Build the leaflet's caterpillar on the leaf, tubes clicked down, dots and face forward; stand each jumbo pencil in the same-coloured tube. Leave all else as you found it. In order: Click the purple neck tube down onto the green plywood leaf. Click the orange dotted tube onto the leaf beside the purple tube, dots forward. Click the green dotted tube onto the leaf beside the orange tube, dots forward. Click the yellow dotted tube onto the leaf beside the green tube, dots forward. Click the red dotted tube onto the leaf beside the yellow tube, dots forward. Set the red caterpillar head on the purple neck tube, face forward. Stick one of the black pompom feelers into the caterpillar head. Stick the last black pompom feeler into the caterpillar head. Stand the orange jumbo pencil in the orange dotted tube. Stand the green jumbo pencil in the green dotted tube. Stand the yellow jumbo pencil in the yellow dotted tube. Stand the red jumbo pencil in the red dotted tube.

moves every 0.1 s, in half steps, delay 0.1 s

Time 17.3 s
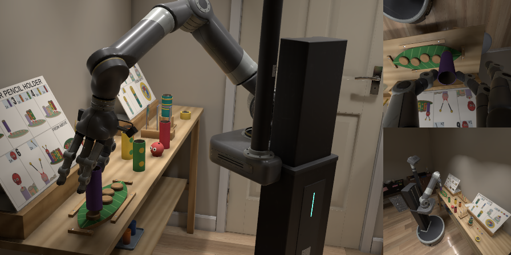C517 R440619516484599505464499407038t500468675i530595676m500529677r470595677e500517592

R498512501
R498516501
R498516501499498503500
R498514501
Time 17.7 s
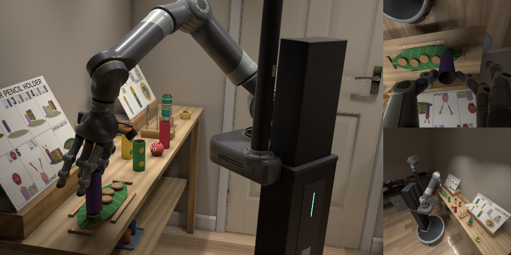C517 R439621516484599505464499407038t500468675i530595676m500529677r470595677e499518592

R499512503
R500510500
R500508500
R501506502
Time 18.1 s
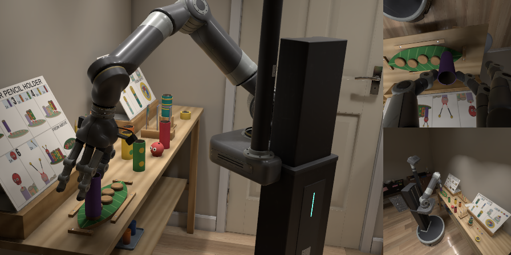C517 R439624516483598504464498407038t500468675i530595676m500529677r470595677e499519592

R501504502
hold
hold
R502504499
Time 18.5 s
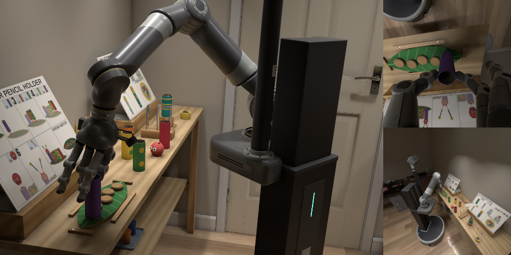C517 R439625516483598504464498407038t500468675i530595676m500529677r470595677e498519592

R502508499t500508499m500488497e490508503
R500508500t500503499m500496499e492508502
Rt500499500m500501500
Rt500498500m500502500
